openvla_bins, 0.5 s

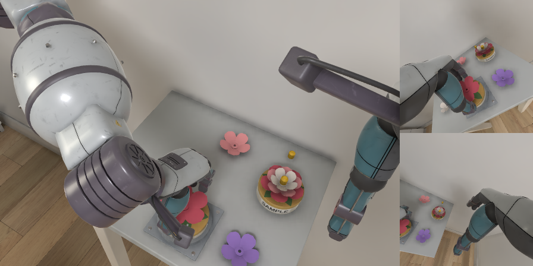R 184 48 381, -4 63 77, 61 -60 52, 119, tips 21 -14 152, 30 130 154, 6 130 155. L -27 129 632, -3 63 78, -53 65 -55, 82, tips 22 -7 153, 30 -109 155, 6 -108 154. Camera 1459, 4 -63 -77

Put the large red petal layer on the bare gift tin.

128 128 128 128 128 128 255 128 128 128 128 128 128 128 128 128 128 127 133 128 125 124 168 128 128 128 128 128 128 128 128 128
